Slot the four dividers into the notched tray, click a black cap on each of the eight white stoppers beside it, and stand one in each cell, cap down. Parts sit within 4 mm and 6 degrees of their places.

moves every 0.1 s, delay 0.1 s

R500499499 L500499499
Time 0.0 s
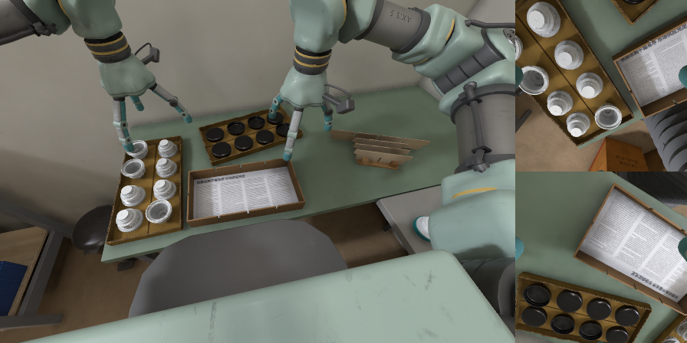C554 R522581334500600500402500482142t500418647i571541647m429541647e589541326 L436578339500600500598500518142t500582647i571459647m429459647e387528289

R500496499 L500496499
R500489499e499491501 L500489499e502491502
R500480498e499482501 L500480498e501482502
R500474498e499475501 L501474498e501476502
R500476498e499477501 L501476498e501477502
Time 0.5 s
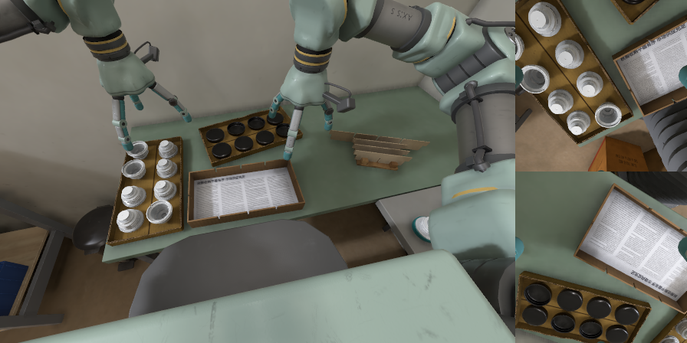C554 R522581334500600500402500482142t500418647i571541647m429541647e589540325 L436578338500600500598500518142t500582647i571459647m429459647e387528289

R500484499 L500484499
R500492499 L500492499
hold
L500498499
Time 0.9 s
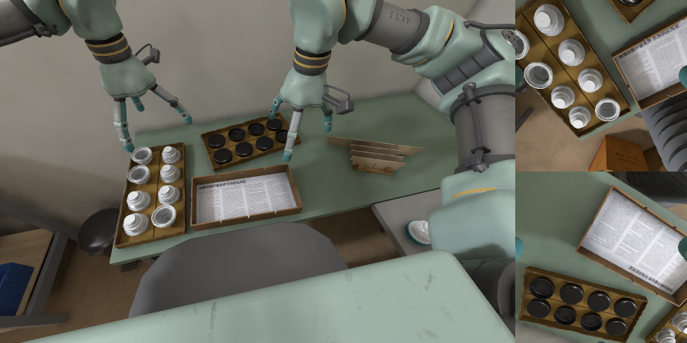C554 R522582334500600500402500482142t500418647i571541647m429541647e589541326 L436579339500600500598500518142t500582647i571459647m429459647e387529289

hold
hold
hold
B501498501
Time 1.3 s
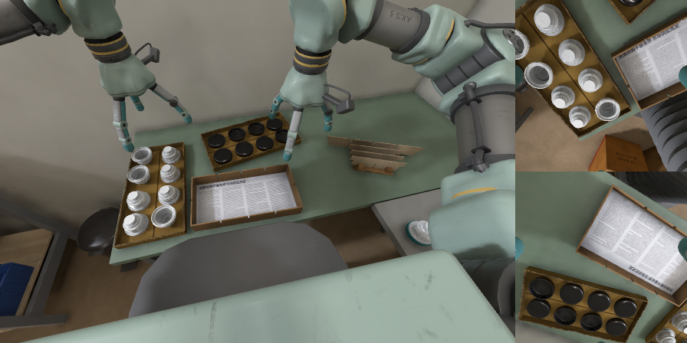C554 R522581334500600500402500482142t500418647i571541647m429541647e589541326 L436578338500600500598500518142t500582647i571459647m429459647e387528289

B505489504
B512475508
B517465512
B518464512
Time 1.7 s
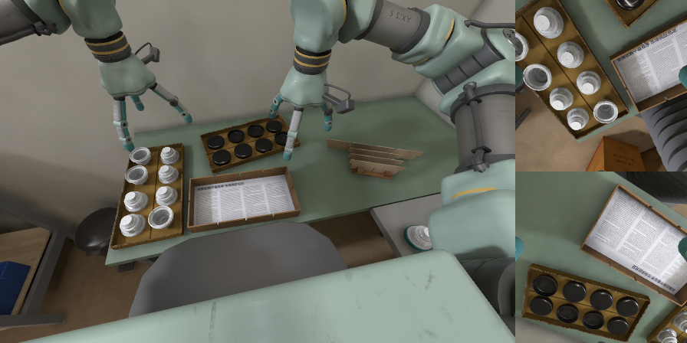C554 R523581335501600500402501481142t500418647i571541647m429541647e591541326 L437578339501600500598499519142t500582647i571459647m429459647e388529291

B514472509
B507486504
hold
hold
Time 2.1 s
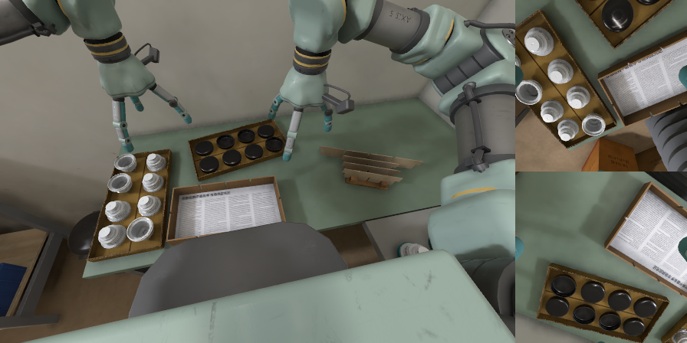C555 R521582333499600499402499482142t500418647i571541647m429541647e586540324 L435578337499600499598501518142t500582647i571459647m429459647e383528286

hold
hold
hold
hold
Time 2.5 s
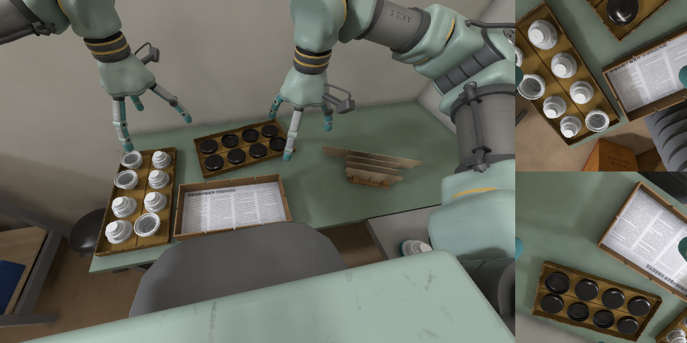C554 R523581334500600500402500482142t500418647i571541647m429541647e591541327 L437578339500600500598500518142t500582647i571459647m429459647e388528290

hold
hold
hold
hold
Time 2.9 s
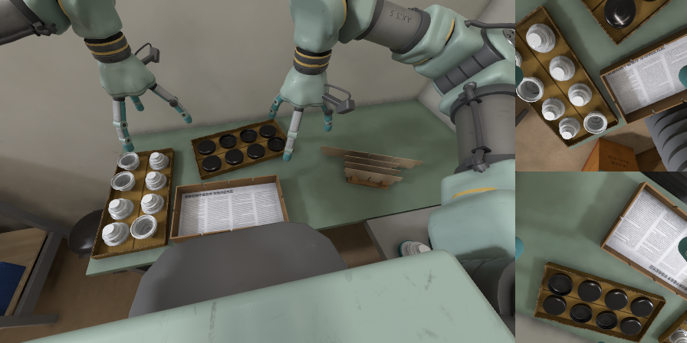C554 R522581334500600500402500482142t500418647i571541647m429541647e589541325 L436578338500600500598500518142t500582647i571459647m429459647e386528289

hold
hold
R514505503500495500500t500504500i497498500m503498500 L494505502500494500500t500496500i496502500m504502500
R528512507500490500500t500512500i490494500m510494500 L485512504500487500500t500488500i489506500m511506500
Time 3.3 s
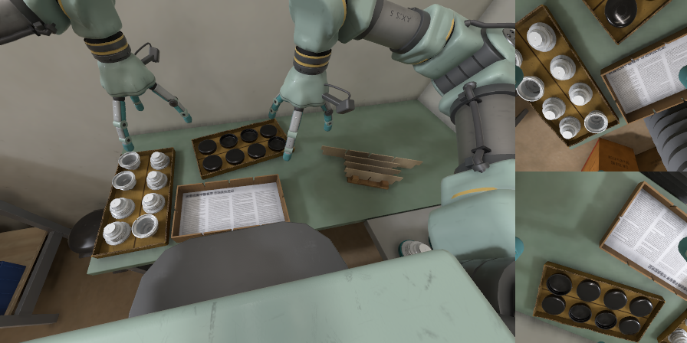C554 R522581334500600500402500481142t500418647i571541647m429541647e589541326 L436578339500600500598500519142t500582647i571459647m429459647e387528289

R546521511500484500500i490494500m510494500 L473521508500478500500t500488500i490506500m510506500
R559527515500479500500t500509499i491495499m509495499 L466528511500472500500t500490500i491506500m509506500
R567530517500476500500t500506500i491495500m509495500 L461532513500468500500t500494500i491506500m509506500
R570531519500475500500t500505500i490495500m510495500 L459534513500466500500t500495500i490505500m510505500
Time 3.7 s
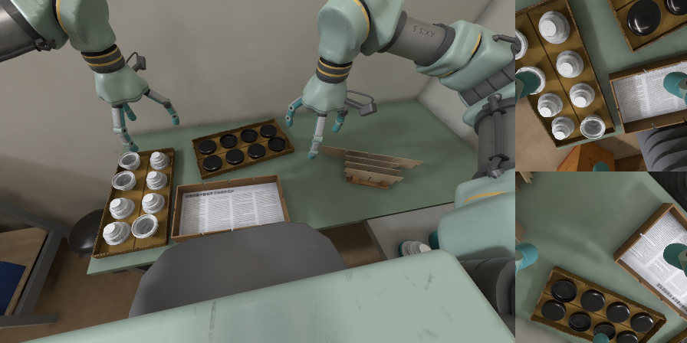C554 R540590339500600499408500460117t500433647i557533647m443533647e605544317 L426587342500600499589500546116t500567647i557468647m443468647e382535287

R570532519500475500500t500506500i490494500m510494500 L458534513500465501500t500495500i490505500m510505500
R570532519501475500500t500507500i490494500m510494500 L458534514501465501500t500494500i490505500m510505500
R570532519501475500500t500508500i490494500m510494500 L458534514501465501500t500492500i491506500m509506500
R570531519501475500500t500508500i490494500m510494500 L459534514501466500500t500492500i496502500m504502500
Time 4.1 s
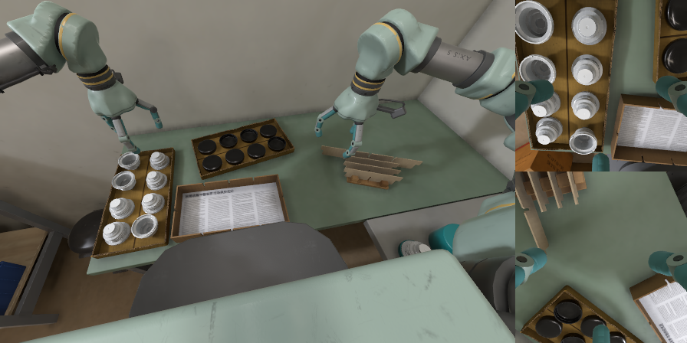C554 R563601346499600499423499436092t500441647i545526647m455526647e620548304 L412599347500600500564500577093t500559647i545474647m455474647e378543285

R570532519501474499500t500508500i490494500m510494500 L459534513500466500500t500491500i496502500m504502500
R570532519501474499500t500508500i490494500m510494500 L458534513500466500500t500492500
R571532519501474499500t500509500i489494500m511494500 L458534514500466501500t500499500i493504499m507504499
R570532518500475500500t500511500i489494500m511494500 L459534514501466501500t500485498i477514494m523514494
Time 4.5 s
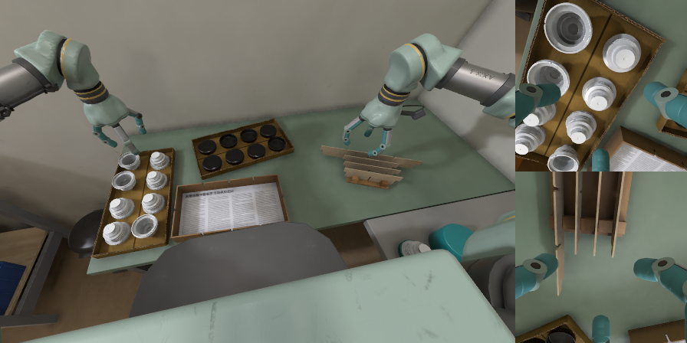C554 R586612353499600499445499417067t500451647i533519647m467519647e627552295 L399610352500600499529501596080t500550647i540476647m460476647e377551285

R569531518500475500500t500512500i489494500m511494500 L460533514501466501500t500496499i495503499m505503499
R567530517501476499500t500512500i489494500m511494500 L461532512501467500500t500499500i507496501m493496501
R557525515501479499500t500512500i495497500m505497500 L466527510500472500500t500505501
R544519511501484499500t500512500i495497500m505497500 L474520507501479500500
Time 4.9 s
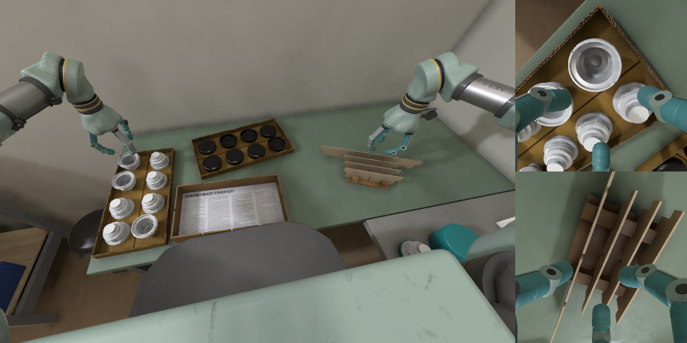C554 R605621358499600499466499406041t500465647i522513647m478513647e629554292 L387620357500600500496500600070t500546646i536479646m464479646e379556286

R526510506501490499500t500512500 L484511504501488500500t500501500
Rt500504498i492495497m508495497 L492505501501494501500
Rt500514494i479488489m521488489
R501498499t500503499i496498498m504498498
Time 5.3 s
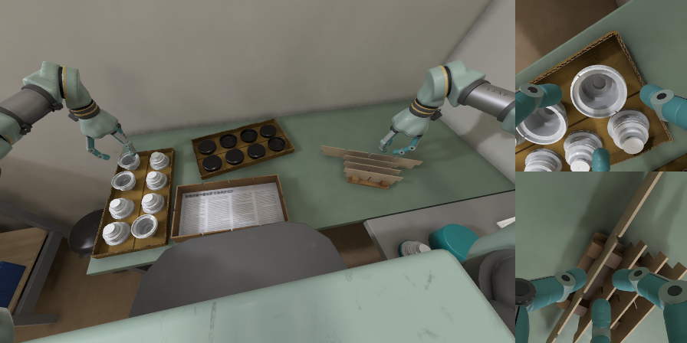C554 R615625360500600499477500403016t500479645i511507644m489507644e629555291 L382624359500600500481500598079t500547647i541476647m459476647e380560287

Rt500511497i491495495m509494495 L500499498500500500500
Rt500497503i511506505m489506505
R498503499
R497512499
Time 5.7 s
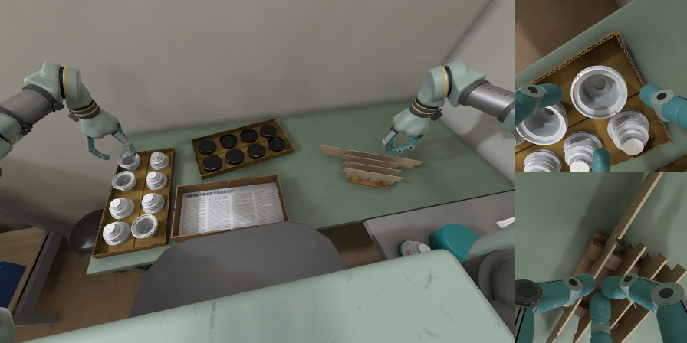C554 R615625360500600500477500403012t500483645i511506644m489506644e629555292 L382624359500600500481500598079t500547647i541476647m459476647e380560288

R497520498
R498525498
R499524498501499501500
R499522498
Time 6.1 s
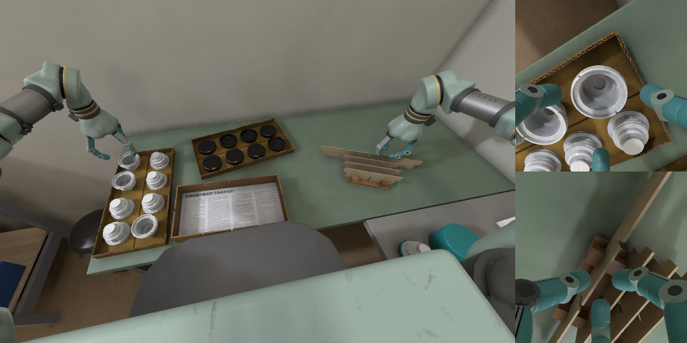C554 R614633360500600500477500403024t500480646i518510646m482510646e628558292 L382624358500600500481500598079t500547647i541476647m459476647e380560288

R499516499
R499509499500500500500
hold
hold
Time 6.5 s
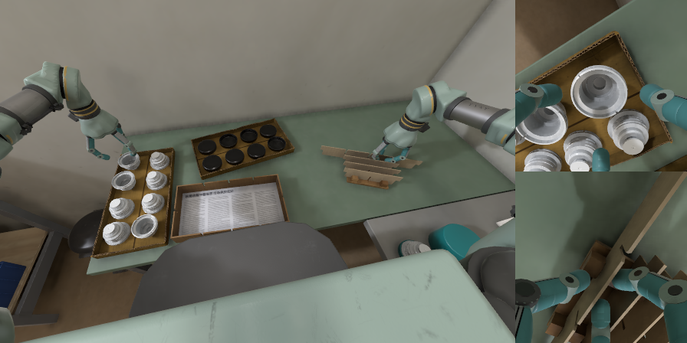C554 R614637360499600500478500402024t500480646i518510646m482510646e628560293 L382624358500600500481500598079t500547647i541476647m459476647e380560288

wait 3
R499497498
R498496498
hold
hold
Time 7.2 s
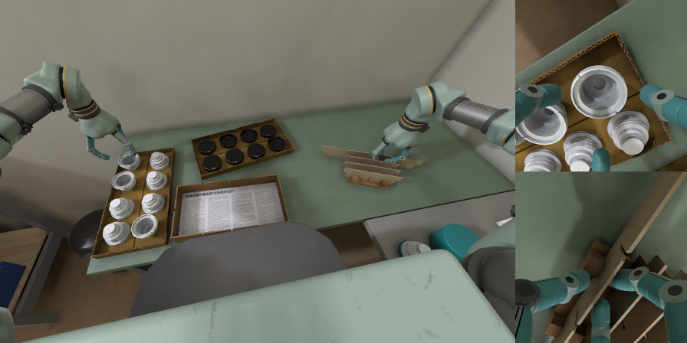C554 R614637360500600500478500402024t500480646i518510646m482510646e628560293 L382624358500600500481500598079t500547647i541476647m459476647e380560288

hold
Rt500502500i498499500m502499500
Rt500504500i496498500m504498500
Rt500504500
Rt500504500i496498500m504498500
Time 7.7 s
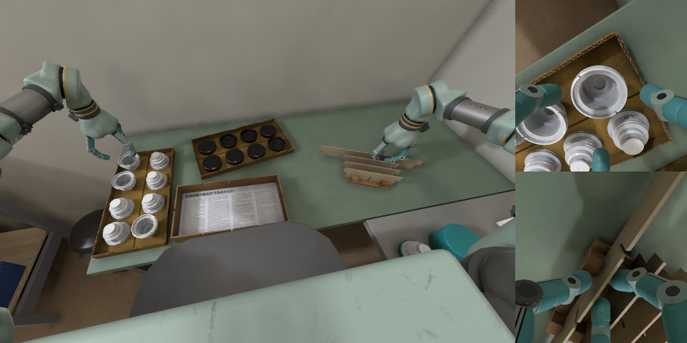C554 R614637360500600500478500402019t500483646i515509646m485509646e628560293 L382624358500600500481500598079t500547647i541476647m459476647e380560288

Rt500504500i496498500m504498500
Rt500504500i496498500m504498500
Rt500504500i496498500m504498500
Rt500504500i496498500m504498500
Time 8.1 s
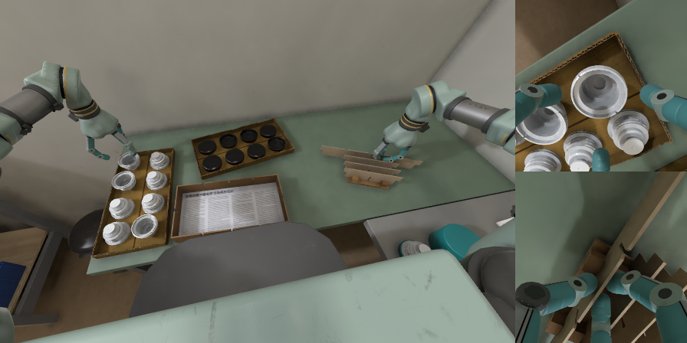C554 R614637360500600500478500402009t500488646i511506646m489506646e628560293 L382624358500600500481500598079t500547647i541476647m459476647e380560288

Rt500504500i496498500m504498500
Rt500499500i496497500m500499500
Ri495496500
Rt500505498i495496497m506496497
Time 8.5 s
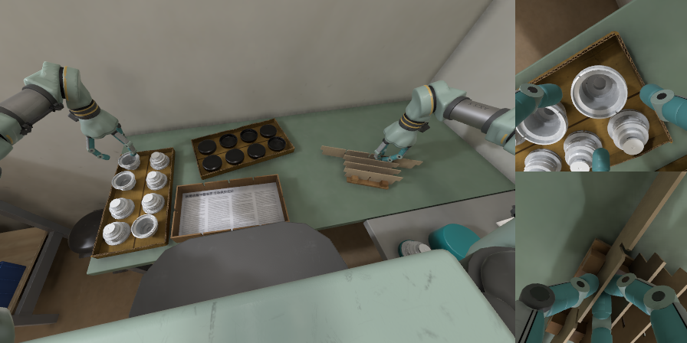C554 R614637360500600500478500402005t500488647i508505647m491506647e628560293 L382624358500600500481500598079t500547647i541476647m459476647e380560288

Rt500520489i479487483m523487484
Rt500532478i467481466m535480467
Rt500535472i463478457m538478457
Rt500534474m537478459
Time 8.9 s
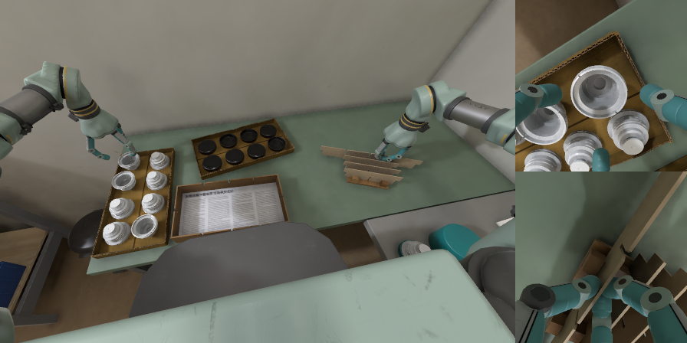C554 R614637360500600500478500402000t500491646i505504646m495504645e628560293 L382624358500600500481500598079t500547647i541476647m459476647e380560288

R499497498t500533474
R499487498
R499473498
R493456497
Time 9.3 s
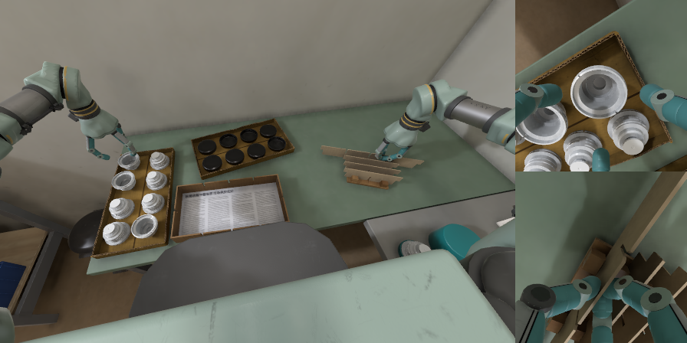C554 R614635360500600500478500402000t500492645i504504645m495504645e628559292 L382624358500600500481500598079t500547647i541476647m459476647e380560287

R485445493500499500500
R467451487500497500500
R450466481500496500500e500488502
R437483476500495500500e496493507
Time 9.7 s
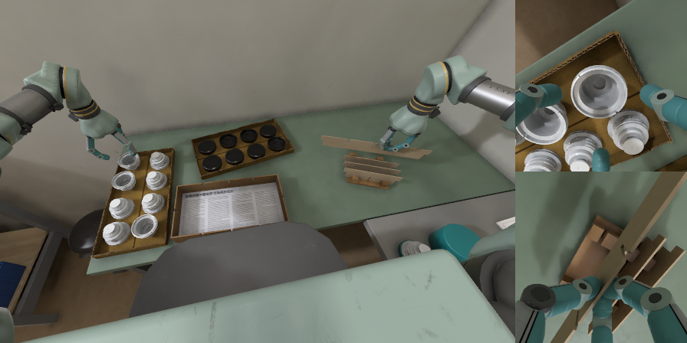C554 R607620358499600500480500402000t500492645i504504645m495504645e630555290 L382624358500600500481500598079t500547647i541476647m459476647e380560288

R431492474500494500500
R429497473499494500500
R428498472499494500500
R429499472499494500500
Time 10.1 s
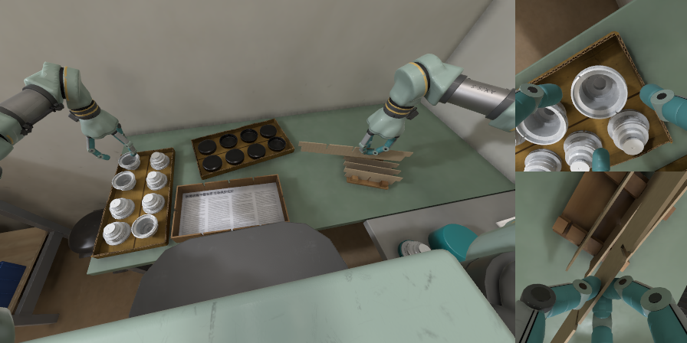C554 R585618350500600500486500401000t500492645i504504645m495504645e628553292 L382624359500600500481500598079t500547647i541476647m459476647e380560288

R428498472500494501500
R428498473500494501500
R428499473500494501500
R429499473499494500500e462504540
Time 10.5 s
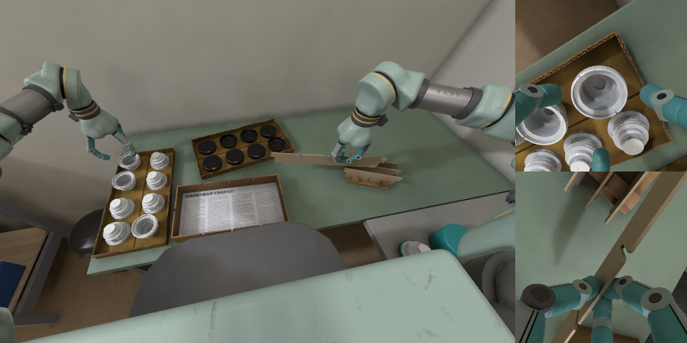C554 R559618340500600500494500400000t500492645i504504645m495504645e619555304 L382624358500600500481500598079t500547647i541476647m459476647e380560288

R429499473499494500500e455504542
R429499473500494500500e450504542
R429499472500494501500e443504541
R429498472500494501500e438505539
